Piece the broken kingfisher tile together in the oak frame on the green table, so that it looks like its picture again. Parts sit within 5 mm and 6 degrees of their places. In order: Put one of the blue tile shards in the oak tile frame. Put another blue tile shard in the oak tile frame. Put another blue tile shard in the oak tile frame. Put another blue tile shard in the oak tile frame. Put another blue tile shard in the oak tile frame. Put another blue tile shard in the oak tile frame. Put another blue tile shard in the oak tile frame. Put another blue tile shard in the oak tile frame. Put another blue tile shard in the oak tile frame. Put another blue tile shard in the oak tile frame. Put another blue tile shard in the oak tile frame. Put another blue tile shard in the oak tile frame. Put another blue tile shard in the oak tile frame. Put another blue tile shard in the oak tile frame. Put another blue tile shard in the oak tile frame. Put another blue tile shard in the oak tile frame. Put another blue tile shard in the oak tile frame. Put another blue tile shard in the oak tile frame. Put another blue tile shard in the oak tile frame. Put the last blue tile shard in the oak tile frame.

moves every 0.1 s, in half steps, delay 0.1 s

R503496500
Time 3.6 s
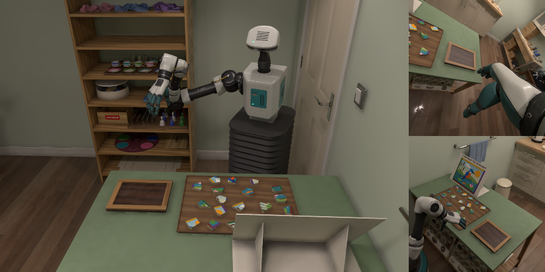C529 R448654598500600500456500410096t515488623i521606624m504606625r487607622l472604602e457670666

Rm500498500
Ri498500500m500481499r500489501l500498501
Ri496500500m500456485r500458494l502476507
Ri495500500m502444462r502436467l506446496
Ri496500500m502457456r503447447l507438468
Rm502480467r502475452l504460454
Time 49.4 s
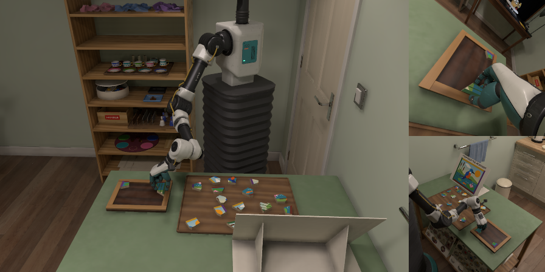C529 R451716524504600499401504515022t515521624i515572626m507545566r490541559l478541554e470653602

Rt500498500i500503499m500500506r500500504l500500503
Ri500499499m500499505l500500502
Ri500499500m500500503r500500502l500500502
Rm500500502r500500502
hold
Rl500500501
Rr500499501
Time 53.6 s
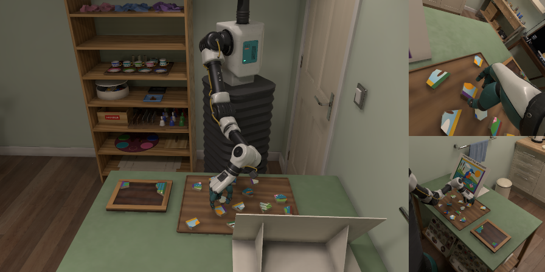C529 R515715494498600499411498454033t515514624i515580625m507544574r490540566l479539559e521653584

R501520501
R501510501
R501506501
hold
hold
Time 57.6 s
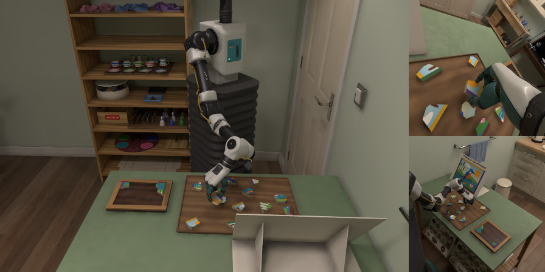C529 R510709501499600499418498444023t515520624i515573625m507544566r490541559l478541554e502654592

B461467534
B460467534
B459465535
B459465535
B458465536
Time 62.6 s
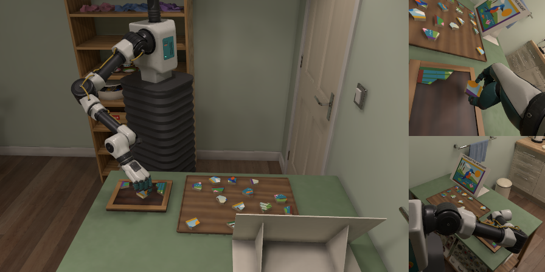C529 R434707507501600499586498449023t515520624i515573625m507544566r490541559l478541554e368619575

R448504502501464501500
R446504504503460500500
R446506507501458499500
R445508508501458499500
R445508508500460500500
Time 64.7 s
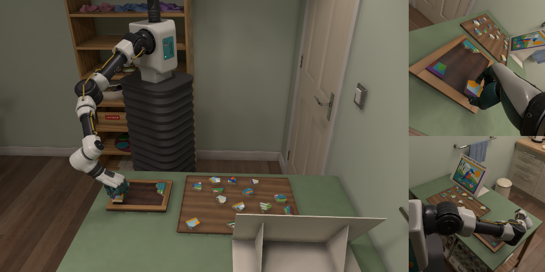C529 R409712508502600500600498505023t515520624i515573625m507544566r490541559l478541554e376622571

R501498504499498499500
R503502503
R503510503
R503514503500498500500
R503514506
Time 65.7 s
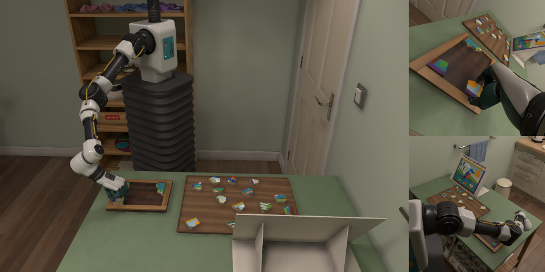C529 R409716508501600500600499506023t515520624i515573625m507544566r490541559l478541554e380627571

hold
hold
hold
Rt500504499i501495499
Rt500501500i500498500
Rt500499500i500501500
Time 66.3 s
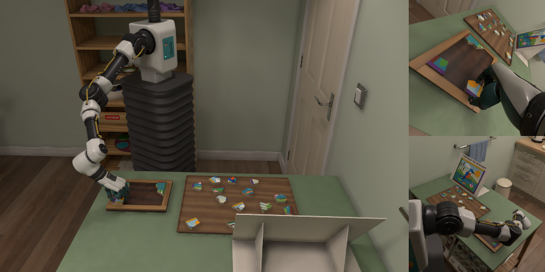C529 R409717507497600500600503506024t515520624i515573625m507544566r490541559l478541554e380627571

Rt500497500i500503500
Rt500496500i500505500
Rt500496500
Rm500500504r500500502l500499502
Rt500499500m500500505l500499504
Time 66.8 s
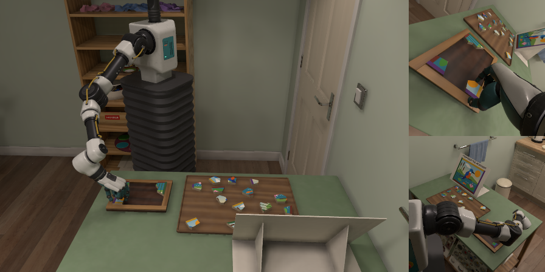C529 R409717507496600500600504506031t515516624i515578625m507544566r490541559l478541554e380627571

Rm500500506
Rm500500504r500500502l501499503
Rl500500502
Rm500500502r500500502
Rr500500502l500500501
hold
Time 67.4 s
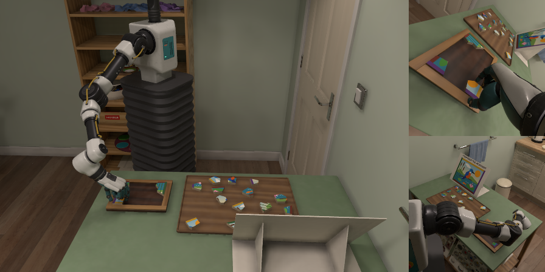C529 R409717507496600500600504506031t515515624i515578625m507544574r490541563l478539559e380627571

R501490504r500500502
R503482503
R503472503
R501466504r500499501
R510466505499504501500t500503500i501497500
R527470508500512500500t500506500i501494500m500500497r500500499l501500498
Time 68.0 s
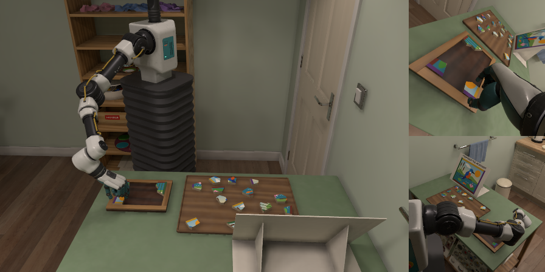C529 R409713507496600500600504506031t515515624i515578625m507544574r490541565l478539559e377623571

R552476515500522500500t500502500i500498500m499500500r500500501l501500500
R573478517499532499500t500506499i500494499m500500498r500500499l500500499
R588480522499536499500t500499500i500502500m500500502r500500501l500500501
R593484523500538497500
R591488522500538497500
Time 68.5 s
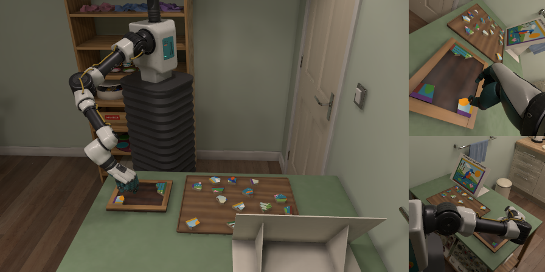C529 R422708510496600500599504487023t515521624i515572625m506544573r490540565l479539559e370614571

R590490520500538497500
R588490519499538499500
R590492520499540499500
R593492520499540499500
R593494520499540499500
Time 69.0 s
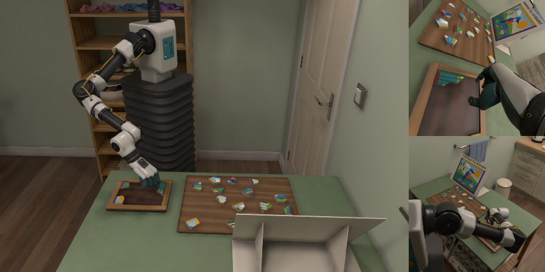C529 R446706515498600502588502453027t515518624i516576625m506544574r490541566l479539559e374633580

R594496519497540500500
R591498519497540500500
R591500519497540500500
R591502519497540500500
R593502520497540500500
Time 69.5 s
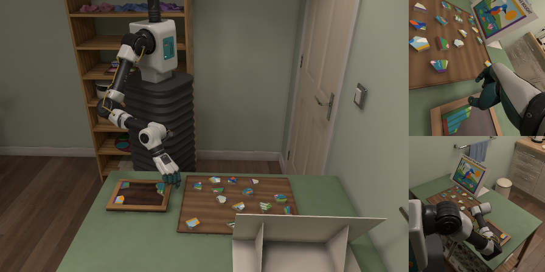C529 R469706519500600501567501426027t515518624i516576625m506544574r490541566l479539559e398656593

R593504520497540500500
R591506519497538500500
R593508520497538500500
R590508520497538500500
R591510522497540500500
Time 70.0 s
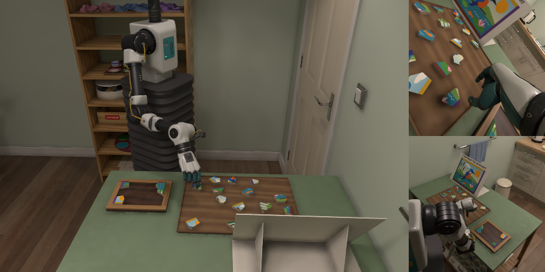C529 R490707523501600500542500409027t515518624i516576625m506544574r490541566l479539559e423663603

R587510520497538500500
R577512518497534500500
R563512515497526500500
R546512512499520501500
R529508508500512500500
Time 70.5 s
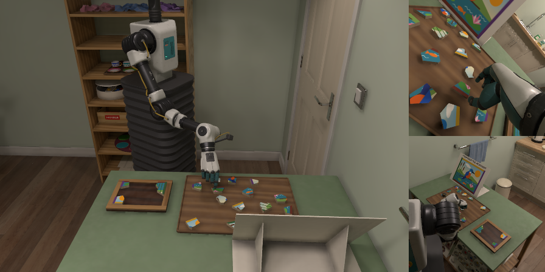C529 R512711527500600498512498401027t515518624i516576625m506544574r490541566l479539559e451656608

R513502505500506500500
hold
hold
hold
hold
R499498501
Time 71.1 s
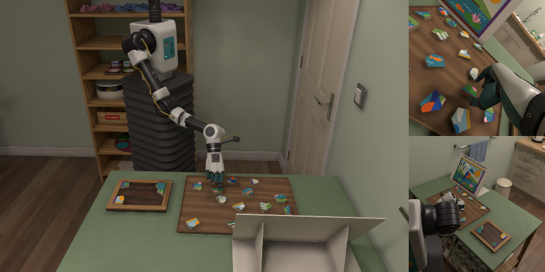C529 R514712527500600498507498400027t515518624i516576625m506544574r490541566l479539559e454655607

hold
hold
hold
R497512503
R497526503
R497530503
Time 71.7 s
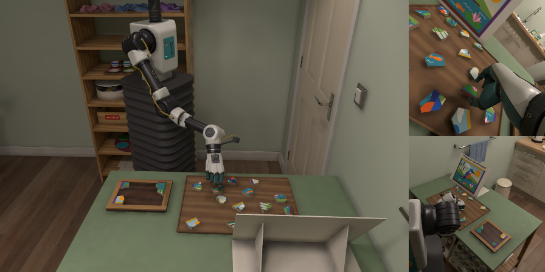C529 R514715527500600498507499400027t515518624i516576625m506544574r490541566l479539559e454655607

R500518500
R499512501
R500506503
hold
R500498503
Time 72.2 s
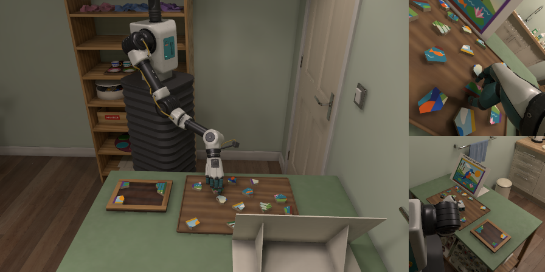C529 R514719527500600498507498400027t515518624i516576625m506544574r490541566l479539559e454655606

hold
Rt500505500i500495500
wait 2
Rt500504500i500495500
Rt500504500i500495500
hold
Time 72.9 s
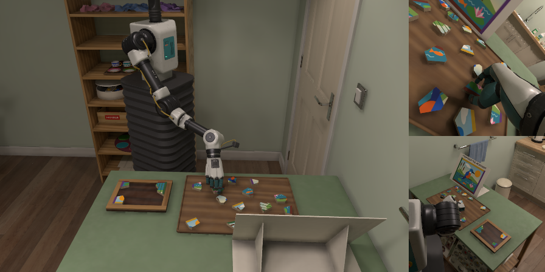C529 R514719527500600498507498400019t515523624i516570626m507544574r490541566l479539559e454654606

Rt500502499i500497499m500500499
Rt500505499i500494499m500500497r500500498l500500498
Rr500500497
Rt500507499i500494499m500500497l501500497
Rm500500497r500500497
Rm500500497r499500497l501501498
Rm500500497l500500498
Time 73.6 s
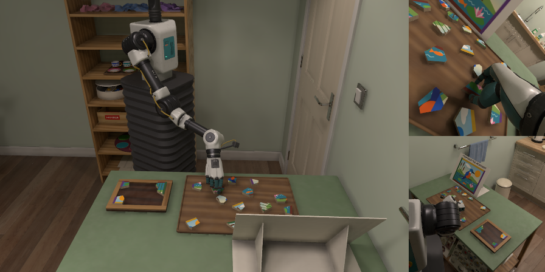C529 R514719527500600498507498400017t515524624i515569626m507544570r491541562l479539556e454654606

R500494503
R500484503t500506499m500500498r500501498l500501498
R500470503
R500458503
R496452504
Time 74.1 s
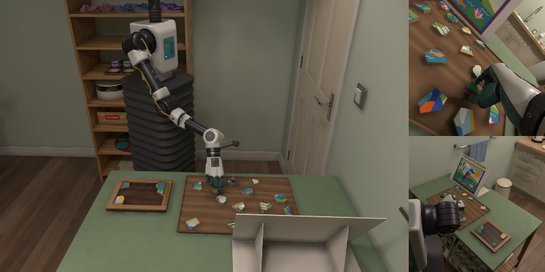C529 R514716527500600498507498400018t515524624i515569626m507544567r490541559l479541554e453655607

R477458505
R455468504500502500500
R423476506500504500500
R402478509
R389482510500504500500
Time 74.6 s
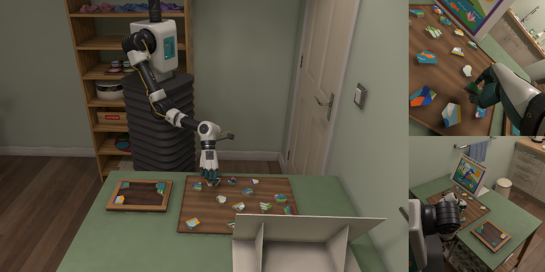C529 R503708528500600498506498400017t515524624i515569626m507544567r490541559l479541553e441662610

R389484510
R389488510500504500500
R389492510
R389494510501504501500
R389496510501504501500
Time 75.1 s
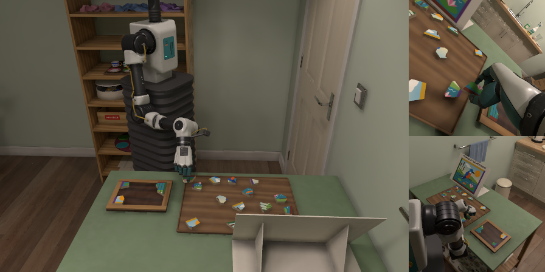C529 R476706530501600498503498400017t515524624i515569626m507544567r490541559l479541553e413666611

R389498510500504500500
R389502510500504500500
R389504510
R394508509500504500500
R394510509
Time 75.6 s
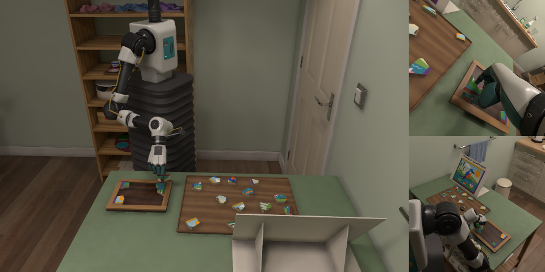C529 R448707533501600498500498400017t515524624i515569626m507544567r490541559l479541553e380656607

R394512509500504503500
R402514509
R419516507501504501500
R439516505
R460514504
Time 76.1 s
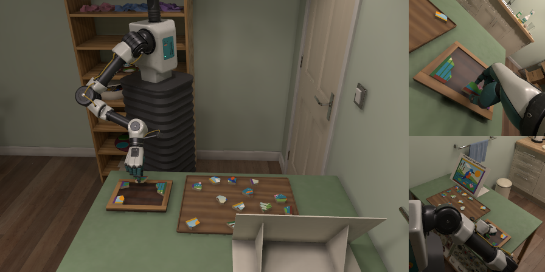C529 R425710535500600498498498400017t515524624i515569626m507544567r490541559l479541553e360638601

R480508502
hold
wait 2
R503498500
hold
R503502500499500499500
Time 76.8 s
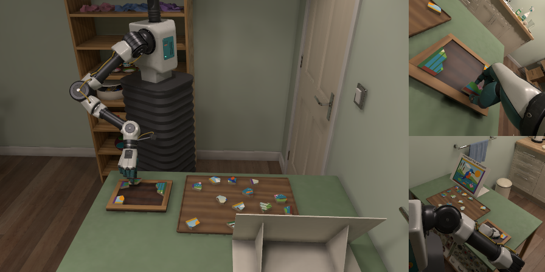C529 R420712535500600498497498400017t515524624i515569626m507544567r490541559l479541553e357633600

R503506500
R503512500
R504516502
R504514502
hold
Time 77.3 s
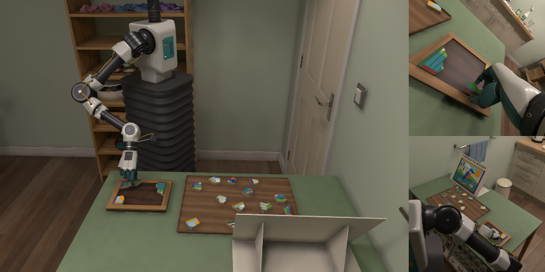C529 R420716535501600498497498400017t515524624i515569626m507544567r490541559l479541553e359637603

R501500501
hold
R500500500511500500500
R499500499520500501500
R500500497517500501500
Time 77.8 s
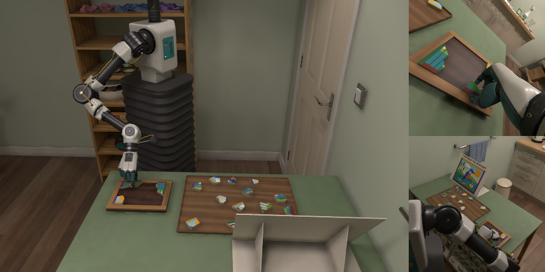C529 R420717536501600500497500400017t515524624i515569626m507544567r490541559l479541553e359637603

hold
hold
R503496503500500500500t499505499i501494499m500500499
hold
Rt500503499i501496499
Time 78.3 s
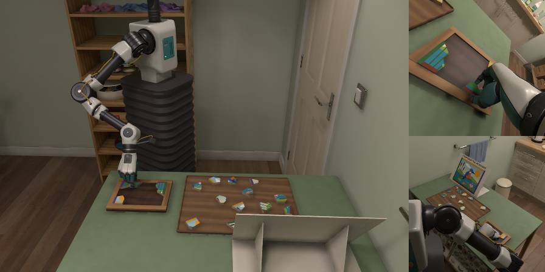C529 R420717536501600508497508400017t514524624i515569626m507544566r490541559l479541553e358634599

Rt501500500i500499500m500500501
Rt501497500i500502500m500500501
Rt500495500i500504500
Rt500494500i500506500m500500502r500500502l500500501
Rt500497500i500504500m500499504
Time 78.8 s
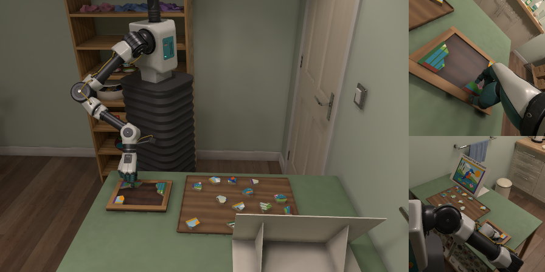C529 R420717536501600508497508400022t515521624i515572626m507544567r490541559l479541553e358634599

Rm500500505l500499502
Rm499500505r500500502
Rr500500502l500500502
Rr500500502l500500502
Rm500500501r500500502
Rr500500502l500500502
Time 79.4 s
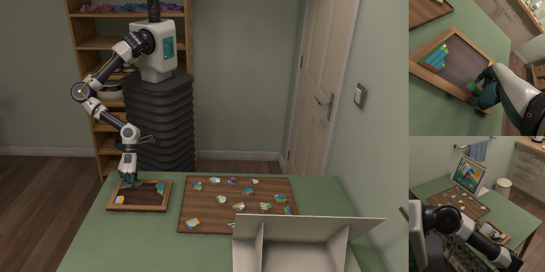C529 R420717536501600508497508400026t515519624i515575626m506544574r490541564l478540557e358634599

Rr500500502
hold
Rr500499501
R504498499r500499501l501499501
hold
R504500499
hold
R503498500
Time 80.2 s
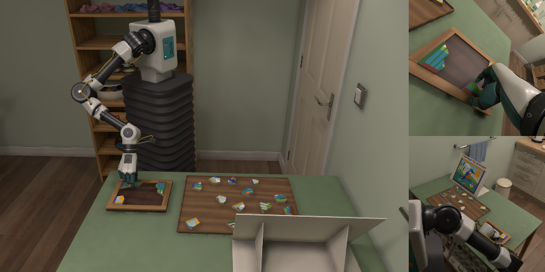C529 R420717535501600508497508400026t515519624i515575626m506543574r490540566l479539559e359635599

hold
R501494501
R501486501
R501474501
R503462500
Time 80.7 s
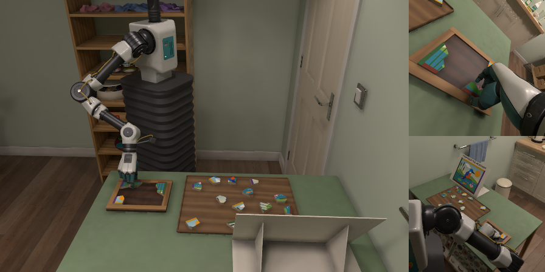C529 R420716535501600507497508400026t515519624i515575626m506543574r490540566l479539559e358634598

R503458500
R503470500
hold
hold
hold
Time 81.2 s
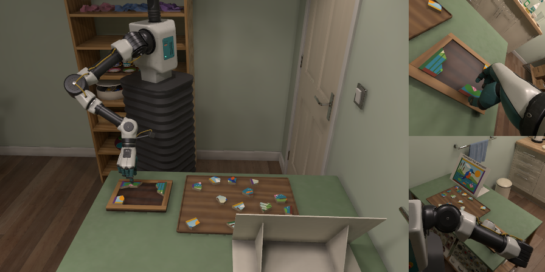C529 R420709535501600508497508400026t515519624i515576626m506543574r490540566l479539559e356622589

B502496504
B507486514
B513472527
B519460538
B522454544
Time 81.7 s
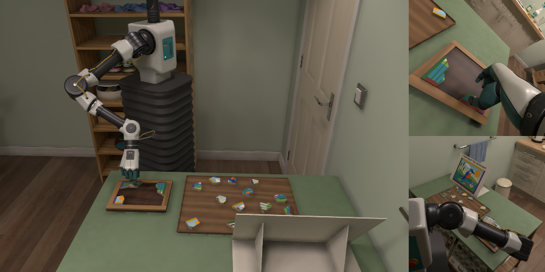C529 R428709524500600507504507400026t515519624i515575626m506543574r490540566l479539559e361622573

B522455543
B518464535
R505490514 B512477523
hold
hold
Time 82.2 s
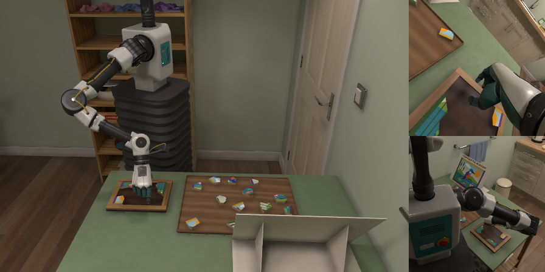C529 R442710504499600508514508401026t515519624i515576626m506543574r490540566l479539559e369622548

hold
hold
hold
hold
hold
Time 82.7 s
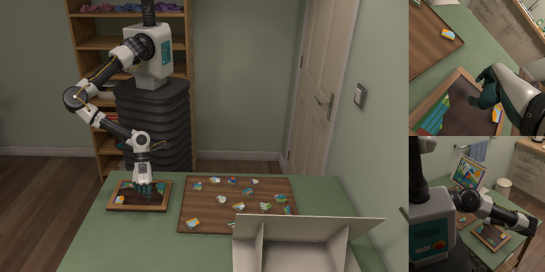C529 R442709506500600508514508401026t515519624i515576626m506543574r490540566l479539559e369622549

hold
hold
hold
hold
R522488488500494500500t500497500i500502499
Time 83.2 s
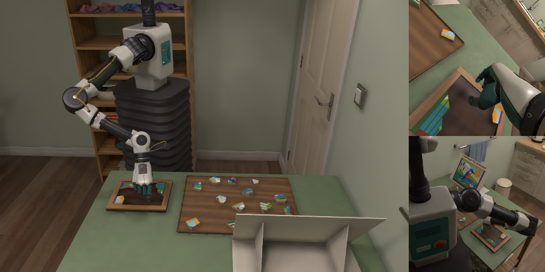C529 R442709506500600508514508401026t515519624i515576626m506543574r490540566l479539559e369622548

R545476472497488500500
R577472453494480500500i500502500
R594478445494474500500
R605488440494472500500
R606496437493470498500
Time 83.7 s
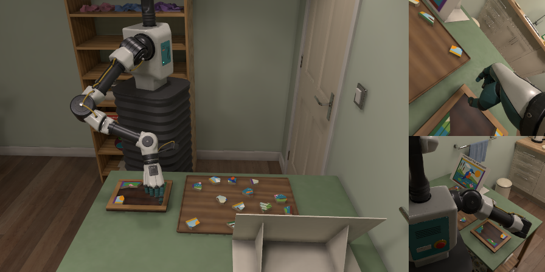C529 R459705495499600504530505405030t515516624i515578626m506544574r490540566l479539559e381636550

R607506436493470498500
R603514437493470498500
R595522444494474497500
R584526452494476497500
R562526467494482497500
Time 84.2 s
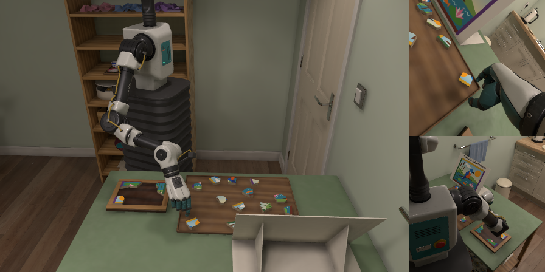C529 R481709480500600501550501414030t515516624i515578626m506544574r490540566l479539559e404651553

R539522477496488498500
R517514489
R506504497
hold
hold
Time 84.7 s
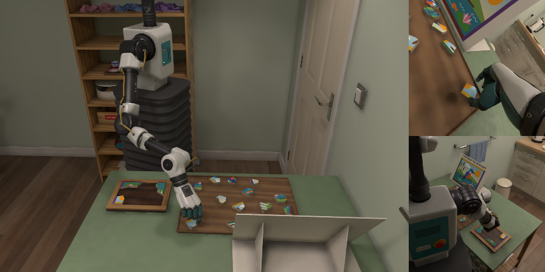C529 R488713476501600499557499418030t515516624i515578626m506544574r490540566l479539559e418653553

hold
hold
R497496503
hold
hold
R499496501
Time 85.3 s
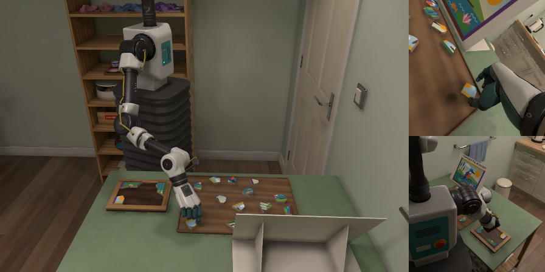C529 R488713476501600499556499417030t515516624i515578626m506544574r490540566l479539559e418653554

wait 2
R500510503
R500524503
R501526504
R501520501
R501512501
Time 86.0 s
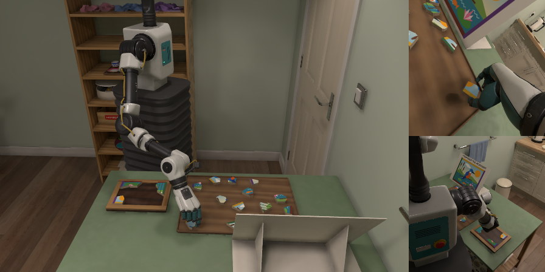C529 R488717476501600499556499417030t515516624i515578626m506544574r490540566l479539559e419654554

R501506501
R500500503
hold
hold
Rt500505500i500494500
hold
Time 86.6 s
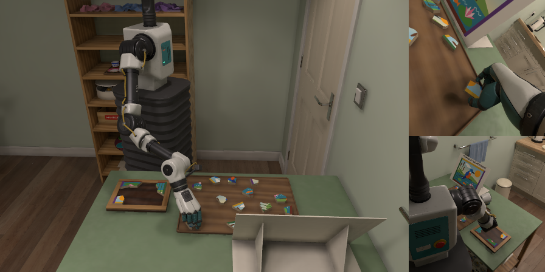C529 R488719476501600499556499417030t515516624i515578626m506544574r490540566l479539559e421654555

Rt500505500i500494500
Rt500504500i500494500
Rt500504500i500494500
Rt500501500i500498499
Rt501504499i501494498m500500499r500500499l500500499
Rt501505499m500500497r500500497l500500497
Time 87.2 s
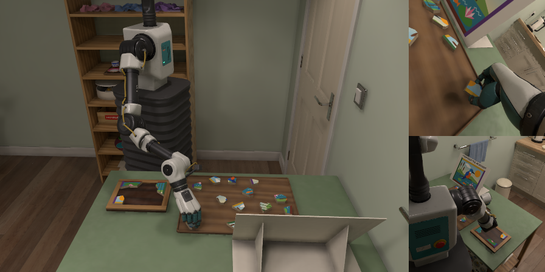C529 R488719476501600499556499417021t515521625i515571626m506544574r490540566l479539559e421654555

Rt500506499i500493499
Ri500494499m500500497r500500497
Rm500500497r500500497l501501498
Rm500500497l501501498
Rm500500497r500501498
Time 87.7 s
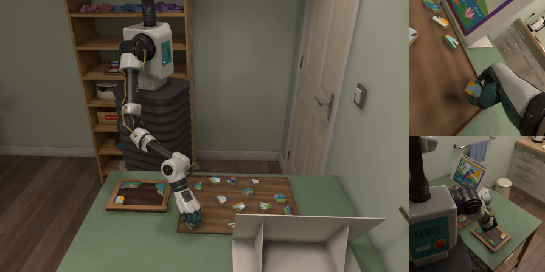C529 R488719476501600499556499417021t515521624i515570625m506544570r490540562l479539556e421654555

hold
R500490503
R500478503r499501498l500500499
R499464501
R500454500
